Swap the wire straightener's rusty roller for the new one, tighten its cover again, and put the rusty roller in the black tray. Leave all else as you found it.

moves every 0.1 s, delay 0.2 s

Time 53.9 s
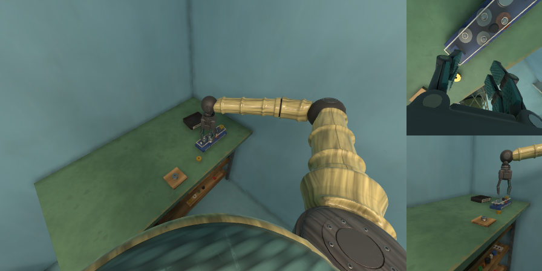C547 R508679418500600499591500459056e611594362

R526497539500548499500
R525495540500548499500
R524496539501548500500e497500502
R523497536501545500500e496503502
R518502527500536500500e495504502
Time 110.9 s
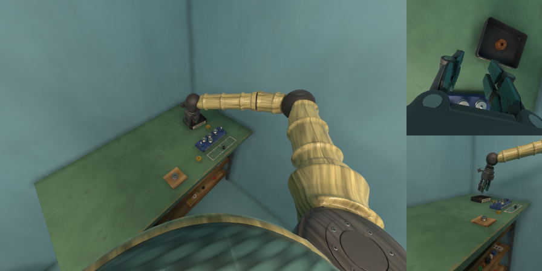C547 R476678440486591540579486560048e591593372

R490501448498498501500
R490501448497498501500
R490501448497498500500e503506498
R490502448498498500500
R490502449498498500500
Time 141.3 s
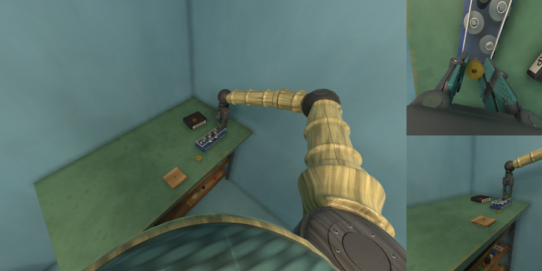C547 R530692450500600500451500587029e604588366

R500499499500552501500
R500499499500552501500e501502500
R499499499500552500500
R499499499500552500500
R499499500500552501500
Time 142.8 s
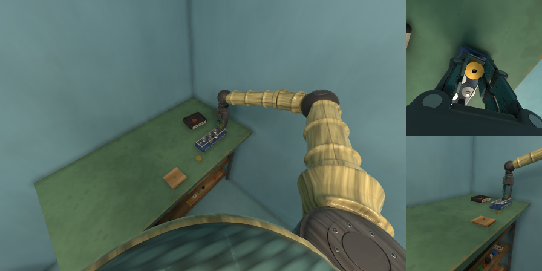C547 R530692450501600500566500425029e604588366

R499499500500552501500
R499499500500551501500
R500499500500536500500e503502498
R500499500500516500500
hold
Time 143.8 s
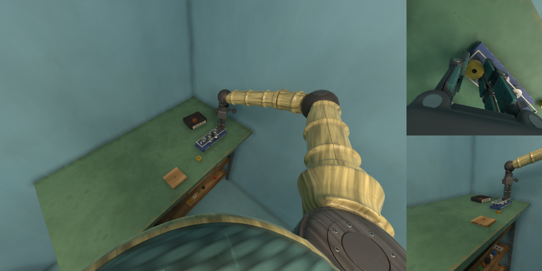C547 R530692450500600500471500404039e604589366

hold
R500500499500485500500
R500500499500463500500
R500499499500451500500
R499499499501449500500
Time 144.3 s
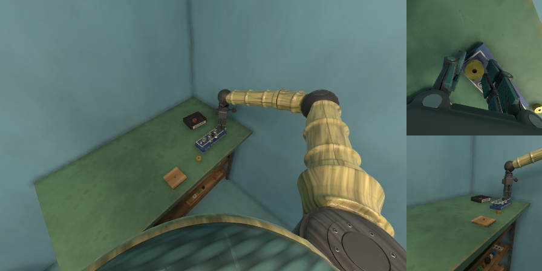C547 R530692450500600500497500400042e604589366

R499499500501448500500
R499499500500448500500e502503498
R499499500500448500500
R500500499500448500500
R500499499501448500500
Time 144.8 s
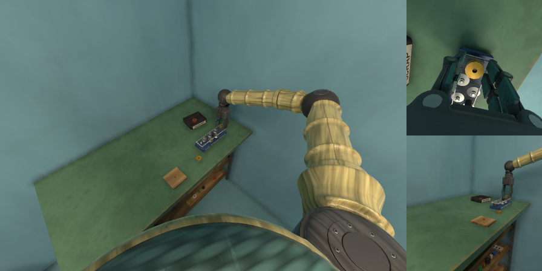C547 R530692450500600500581500442042e604589366

R499499499501449500500
R499499500500448500500
R499500500500448500500e499501500
R500500500500448500500
R500500499501448500500
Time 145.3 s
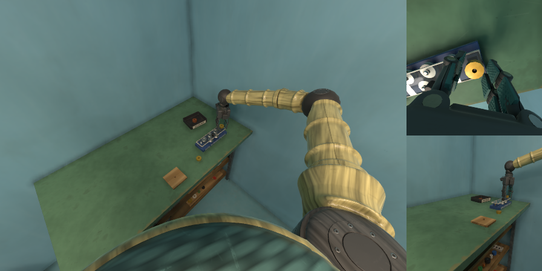C547 R530692450500600500594500534042e604589366

R499499499501448500500e502502499
R499498499501448499500
R500499500500449499500
R500499500500448500500
R499500499500448500500e501502499
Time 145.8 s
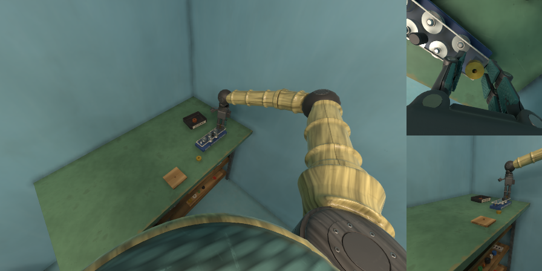C547 R530692450500600500524500597042e604588366

R499499499500449500500
R500500500500449500500
R500499500500448500500
R499499499500448500500
R499499499501448500500e500502500
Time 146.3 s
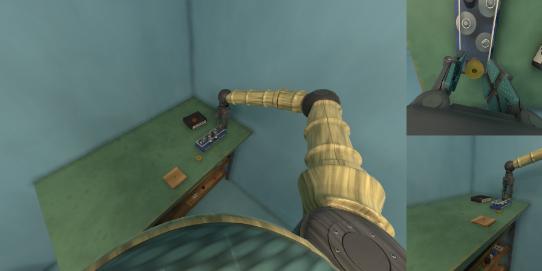C547 R530692450499600500433500574042e604588366

R499500500501448500500
R500500500500448500500
R500499500500448499500
R499499499501458499500
R499499499500478500500
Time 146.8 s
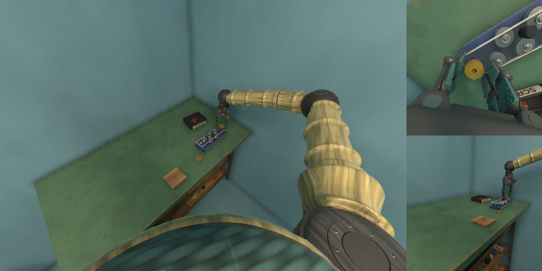C547 R530692450500600499401500486042e603589367

Re502504498
hold
R500500499500500500476
hold
R499499499
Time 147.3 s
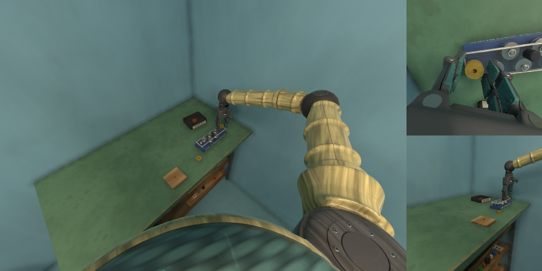C547 R530692450500600499406500467042e604589366

hold
hold
hold
hold
hold
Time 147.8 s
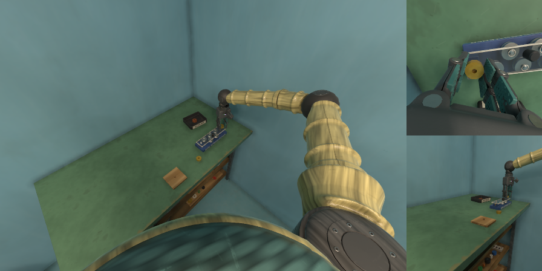C547 R530692450500600499406500467031e604589366

R499500499500510500500
R499500499500531500500
R499500500500546500500
R499500500500551500500
R499500500500552500500e501502499
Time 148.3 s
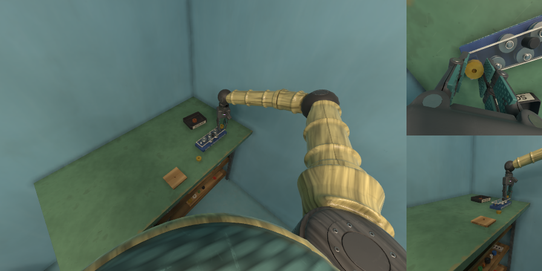C547 R530692450500600499400500506030e604589367

R499500499500552500500
R500500499500552500500
R499500499500552500500
R499500499500552500500
R499500500500552501500e501502499
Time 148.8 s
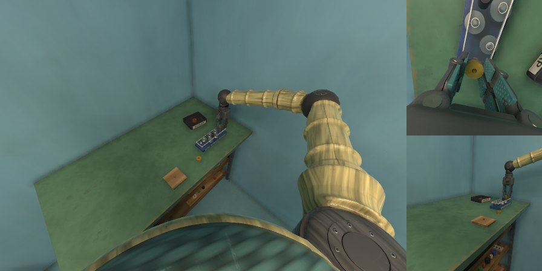C547 R530692450500600500449500586030e604589366

R499500500500552501500
R499500500500552500500
R499500500500551500500e500502500
R499500500500552501500
R500500499500552501500
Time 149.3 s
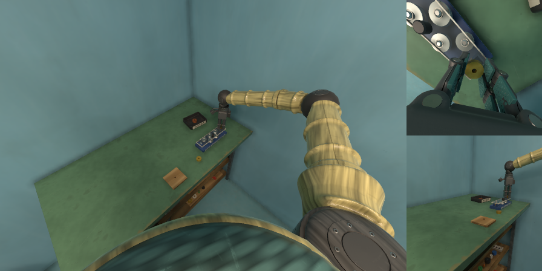C547 R530693450500600500543500590030e604589366

R500500499500552500500
R499500500499552500500e500502499
R499500500499552501500
R499500500500552501500
R499500499500552500500
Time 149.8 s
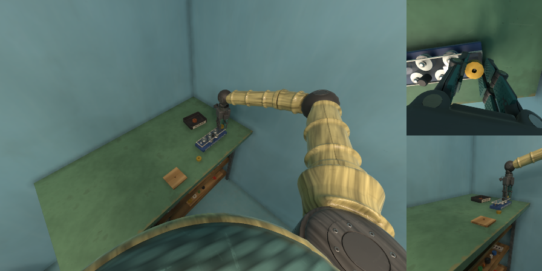C547 R530692450500600500599500515030e604589366

R499500499500552500500
R499500499500552501500e500503500
R500500499500552501500
R500500499500552501500
R500500499500552501500
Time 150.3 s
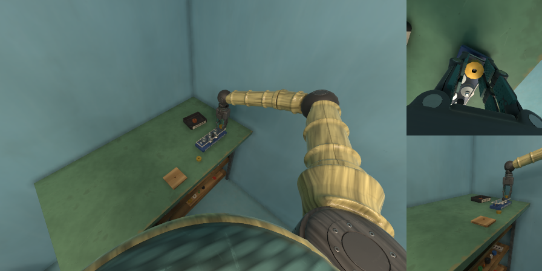C547 R530693450501600500567500426030e604590366

R499500499500552500500e500503500
R499500499500552500500
R499500499500547501500
R500500499500528500500
R500500499500509500500
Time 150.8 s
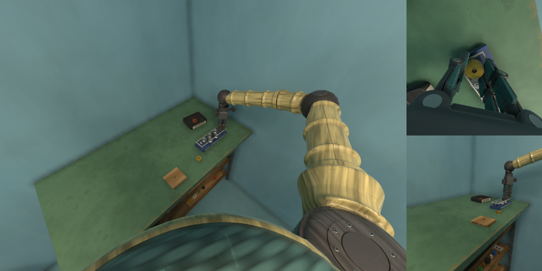C547 R530693450500600500479500402030e604589366

hold
R499500499500500500500
R499500499500500500512
hold
hold
R500499500
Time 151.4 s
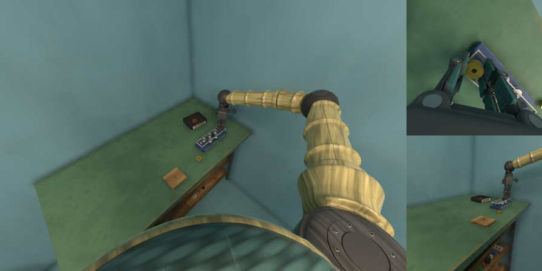C547 R530693450500600500471500404034e604589366

R500498500500495500500
R500499500500476500500
R499499500500458500500
R499499500500450500500e501502499
R499499499501448500500
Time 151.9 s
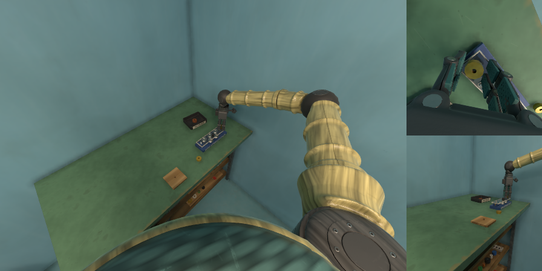C547 R530693450500600500495500400042e603589367

R500500499501447500500
R500499500500448500500
R499499500500449500500
R499499500500448500500e501502499
R500499499501448500500
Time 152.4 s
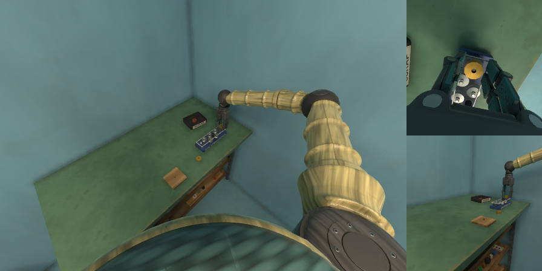C547 R530693450500600500580500440042e604589367

R500500499501448500500
R499500499500448500500
R499499500500448500500
R499499500501449500500e500502500
R500499500501448500500
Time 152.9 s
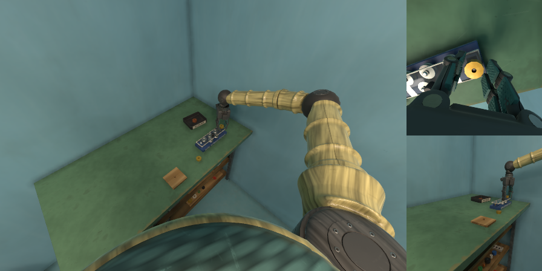C547 R530693449500600500594500533042e604588366

R500500499500448500500
R499500499500448499500
R499499500500448499500e501502499
R499499500500449500500
R500499499500448500500
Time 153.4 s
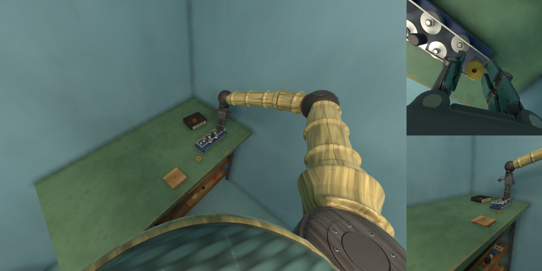C547 R530693450500600500525500597042e604589366

R500499499501448500500
R499500499500448500500
R499499500500448500500e499501500
R499499500500448500500
R500500499500448500500
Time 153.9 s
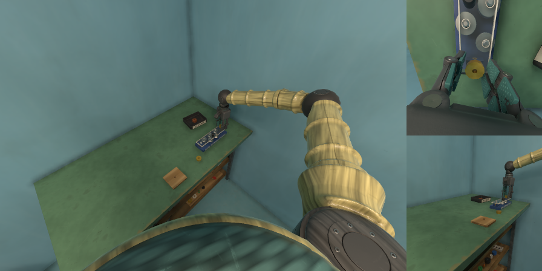C547 R530692450500600500434500575042e604589366

R500500499501448500500e501502500
R499499500501449500500
R499499500500450500500
R499498500500465500500
R500499499500486500500
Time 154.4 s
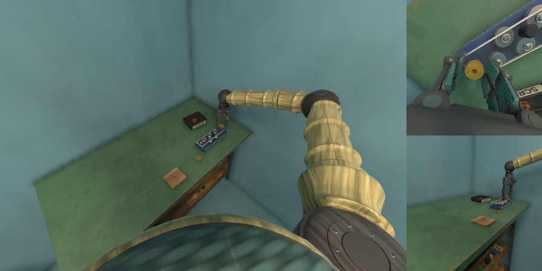C547 R530692450500600500401500488042e604589367

hold
R500500499500500500476
R499500500
hold
hold
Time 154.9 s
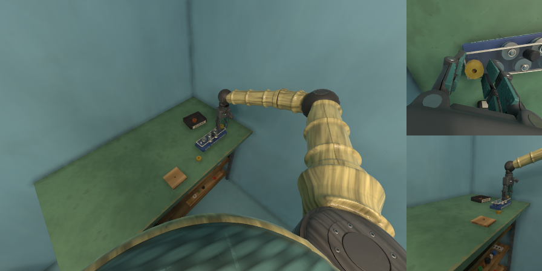C547 R530692450500600499406499466032e604588366

R499499500500502500500
R499499500500518500500
R499499500500538500500e501502499
R499499500500549500500
R499500500500553500500
